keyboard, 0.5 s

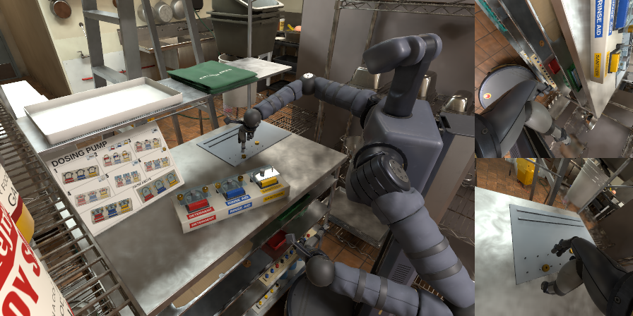R 14 679 1125, -9 100 -1, -8 0 100, 67, tips 15 8 124, 24 89 126, 6 90 125, -10 40 66, -22 39 60. L 245 719 617, 52 5 85, 46 -86 -23, 96, tips 15 12 123, 21 -106 124, 4 -106 125, -13 -107 122, -28 -104 102. Base. Camera 771, -1 56 83, 100 1 0

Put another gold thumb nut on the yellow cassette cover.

R> d7 f35 w17 i1 q18 l4 x27 thumb 0 9 0 index 0 -11 0 middle 0 -11 0 ring 0 0 -1
